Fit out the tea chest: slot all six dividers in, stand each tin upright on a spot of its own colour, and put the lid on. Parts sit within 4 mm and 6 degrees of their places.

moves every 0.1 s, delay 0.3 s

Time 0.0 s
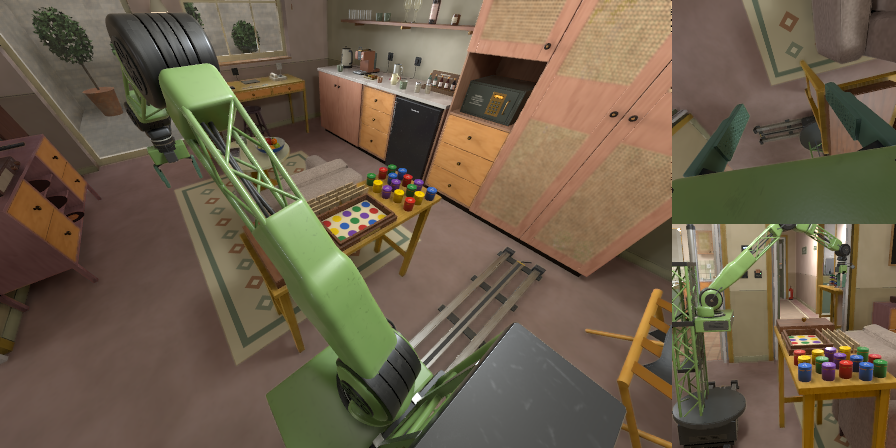C544 R350625440500600500581500558104e429517368

hold
B500500497
B500500488
B500500475
B500500462
B500500452
B500500443
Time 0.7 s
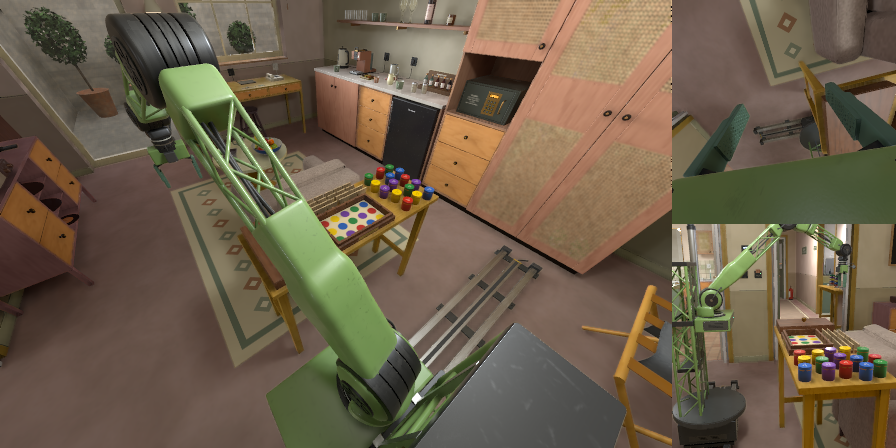C544 R350625440500600500581500558104e428517367

B500500435
B500500428
B500500424
B500500423
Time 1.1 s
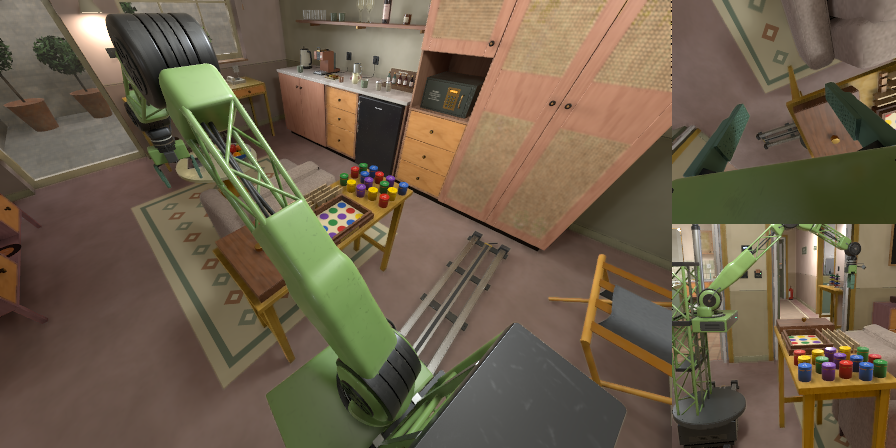C544 R350625440500600500581500558104e429517368

B500500423
B500500425
B500500430
B500500436
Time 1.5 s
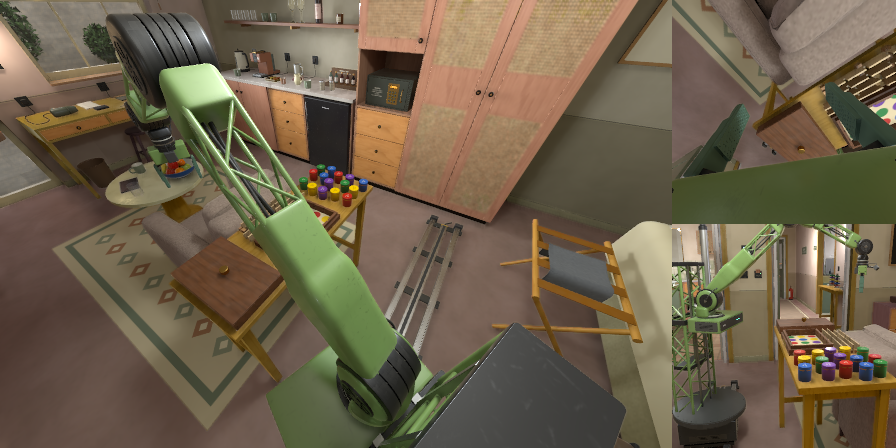C544 R350625440500600500581500558104e426517365

B500500444
B500500454
B500500465
B500500477
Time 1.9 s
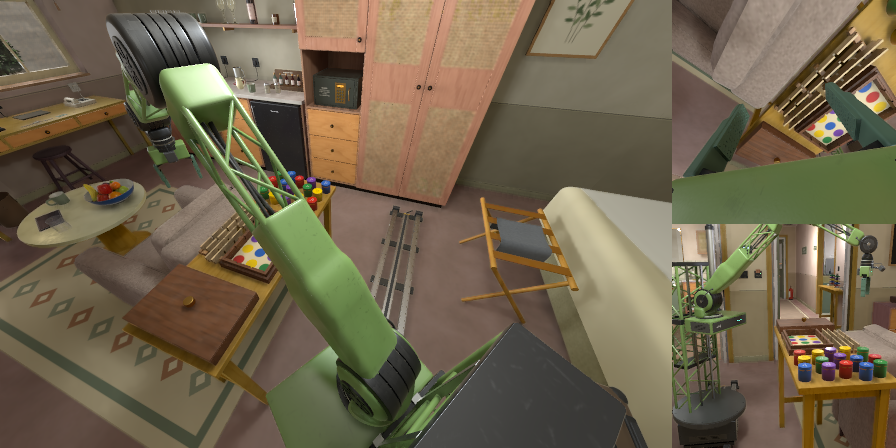C544 R350625440500600500581500558104e427517366

B500500490
hold
hold
hold
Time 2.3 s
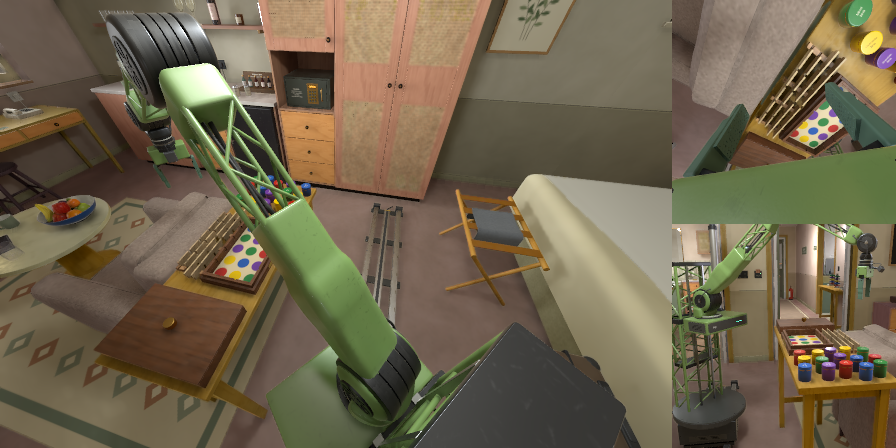C544 R350625440500600500581500558104e428517367

hold
R506506494500508500460
R512512489500516500460
R516515485500519500460
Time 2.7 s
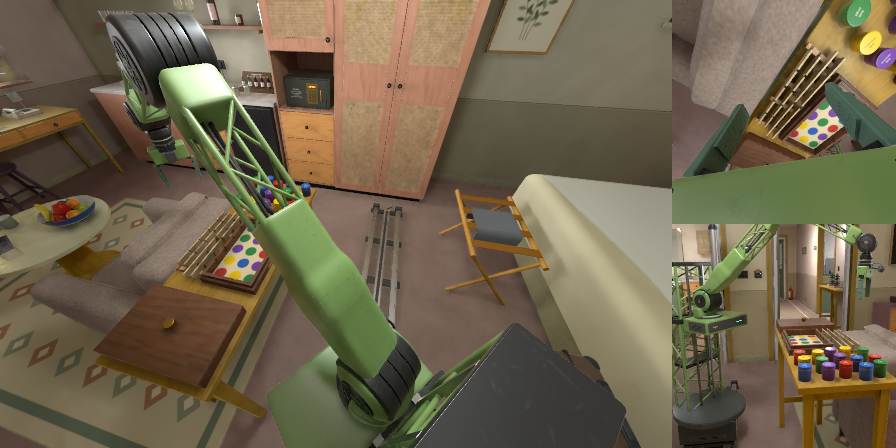C544 R350625440500600500581500558104e429517368

R517517484500520500460
R518517483500520500460
R518516483500519500460
R517517483500519500470
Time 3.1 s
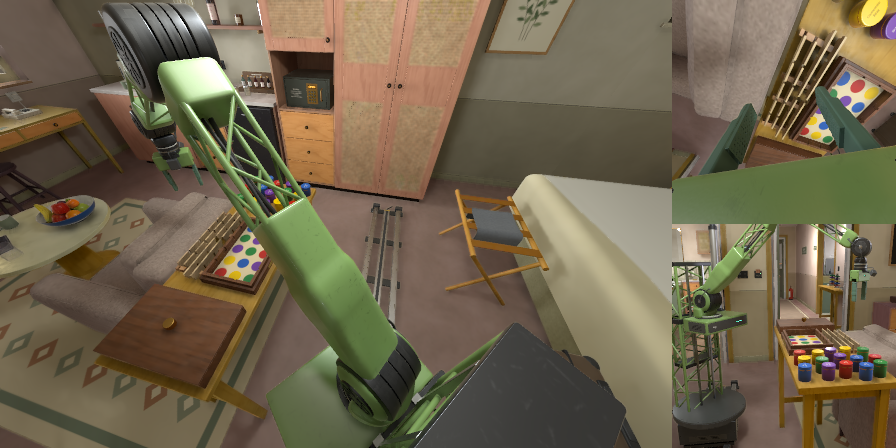C544 R354629436500600500591500542079e431514366

R517517483500519500500
R518517483500519500500
R518517483500519500500
R518518483499518500500
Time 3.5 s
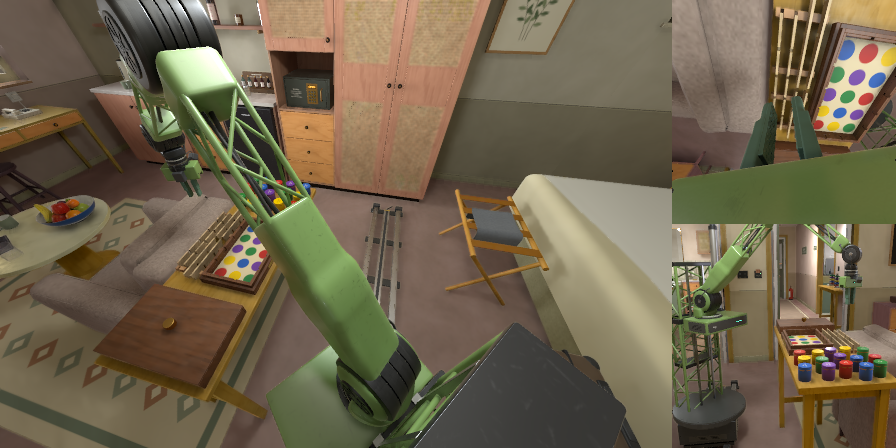C544 R363638428500600500599500510020e434510363

R518518483499516500500
R518517484500509500500
R516515485500503500500
R510510490
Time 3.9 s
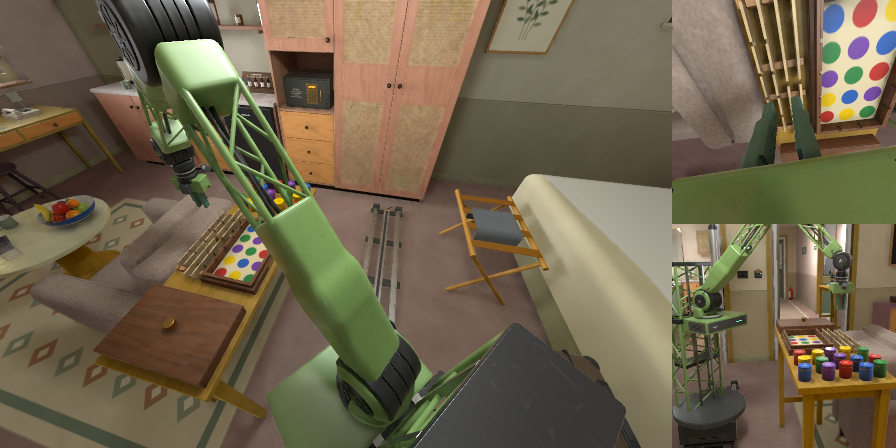C544 R370644421500600500599500485020e436507361

R504505496
R502501498
hold
hold
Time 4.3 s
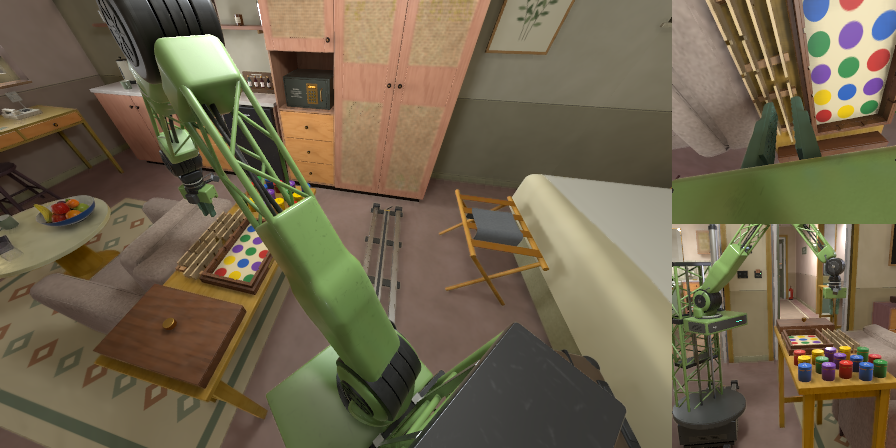C544 R376651415499600500597501477020e437506360

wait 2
R495507501
R489516502
R482528502
R478535502
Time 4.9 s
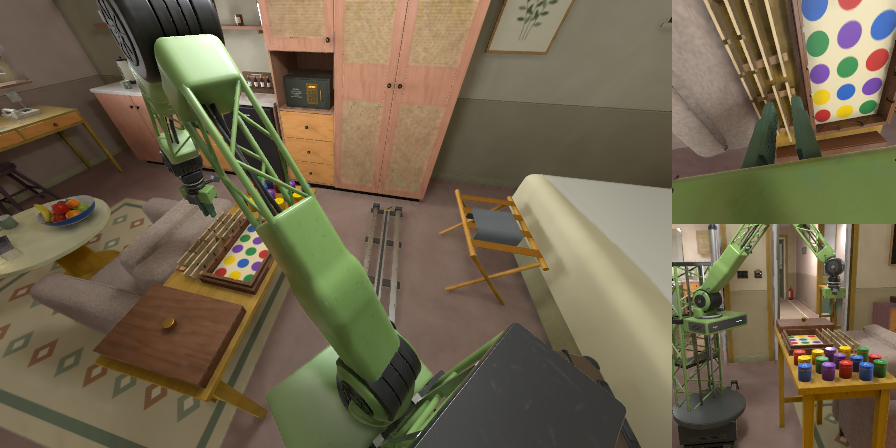C544 R377651415500600500597500477020e437506360

R476540503
R478540503500501500500
R484533501
R490524500
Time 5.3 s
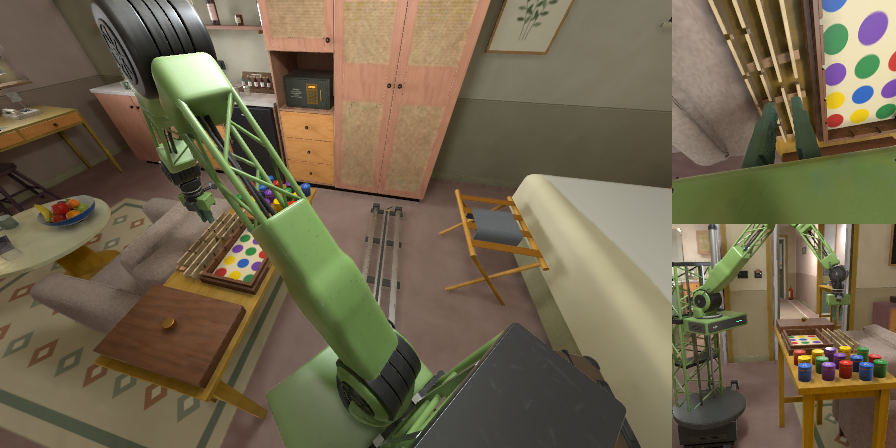C544 R370662416500600500597500477020e429514364

R497513500
R499506500
R500502500
hold
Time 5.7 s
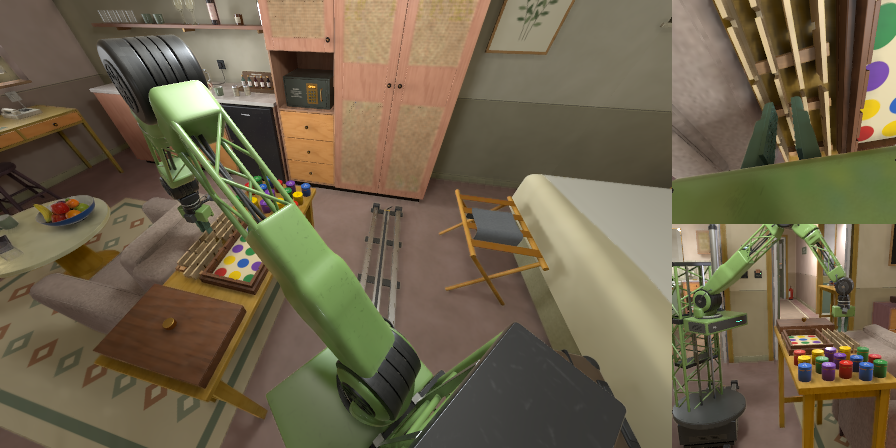C544 R362676416500600500597500476020e420525368

hold
R499509499
R498519497
R498522498
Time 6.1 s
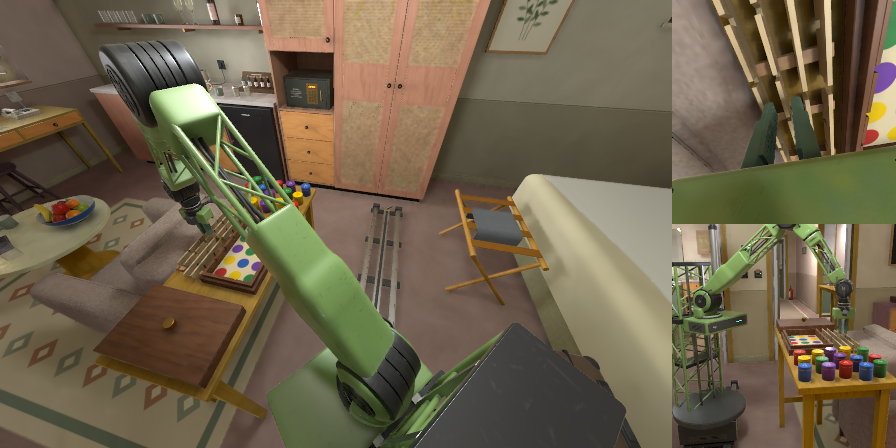C544 R362678416500600500597500476020e419526369

R499516499
R500509500
hold
hold
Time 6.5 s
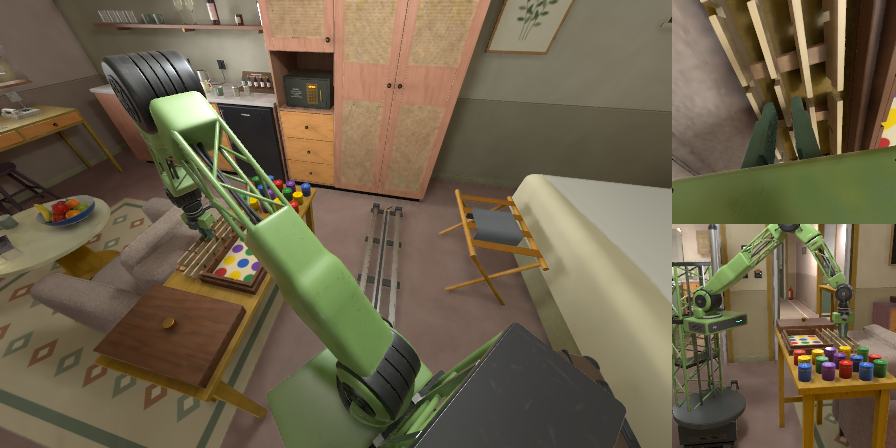C544 R362684416500600500597500476020e417529370

R500500500500500500480
R500500500
hold
hold
